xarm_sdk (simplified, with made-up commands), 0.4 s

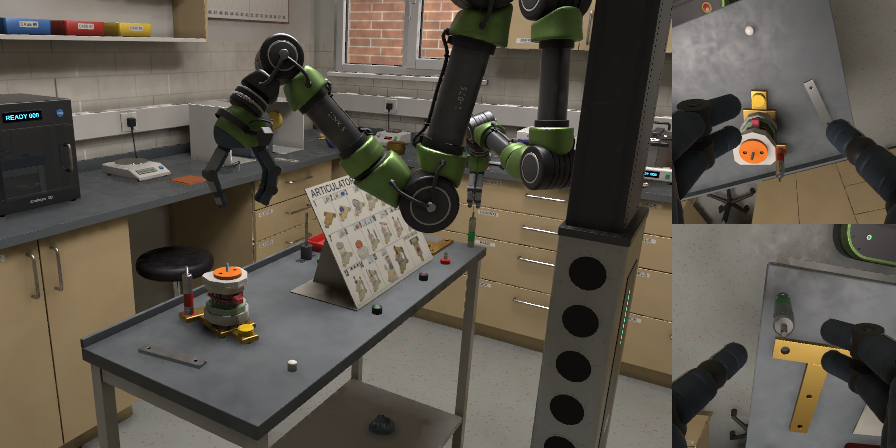R 309 -479 147, -1 2 -100, -26 97 2, 48, tips 0 -33 145, 12 32 147, -12 32 146. L 386 458 333, 0 0 -100, 40 92 0, 56, tips 0 37 145, 12 -36 147, -12 -36 147. Base. Camera -280 1204 590, 52 -81 -29, -84 -54 2
right.set_servo_cartesian([308.5, -479.0, 146.7, 179.0, -0.2, -165.0])
right.set_gripper_position(327)
right.move_thumb(0.0, -33.4, 145.2)
right.move_index(11.5, 32.1, 146.6)
right.move_middle(-11.5, 32.3, 146.5)
left.set_servo_cartesian([386.3, 457.9, 333.2, -179.9, 0.2, 156.5])
left.set_gripper_position(378)
left.move_thumb(0.0, 37.2, 145.2)
left.move_index(11.5, -36.1, 146.7)
left.move_middle(-11.5, -35.9, 146.5)
base.move(0.0, 0.0, 0.0)

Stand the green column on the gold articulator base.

right.set_servo_cartesian([309.6, -479.9, 129.8, 179.0, 0.3, -165.5])
right.set_gripper_position(249)
right.move_thumb(0.0, -26.8, 145.2)
right.move_index(11.5, 25.3, 146.6)
right.move_middle(-11.5, 25.6, 146.5)
left.set_servo_cartesian([385.7, 457.8, 333.5, -179.9, 0.2, 156.5])
left.set_gripper_position(381)
left.move_thumb(0.0, 36.8, 145.2)
left.move_index(11.5, -36.4, 146.8)
left.move_middle(-11.5, -35.7, 146.5)
